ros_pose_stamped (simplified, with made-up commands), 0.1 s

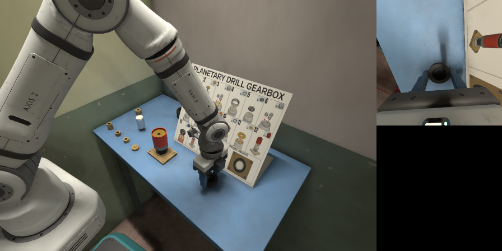R 416 -318 30, 0 -1 -100, 97 -26 0, 54. Base. Camera 35 -482 593, 66 42 -63, 51 -86 -3
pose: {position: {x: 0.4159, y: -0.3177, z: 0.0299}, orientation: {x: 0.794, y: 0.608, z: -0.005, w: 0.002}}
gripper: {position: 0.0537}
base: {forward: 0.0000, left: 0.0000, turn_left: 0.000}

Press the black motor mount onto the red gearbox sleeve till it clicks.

pose: {position: {x: 0.4185, y: -0.2953, z: 0.0567}, orientation: {x: 0.755, y: 0.656, z: -0.004, w: 0.002}}
gripper: {position: 0.0423}
base: {forward: 0.0002, left: 0.0000, turn_left: 0.000}
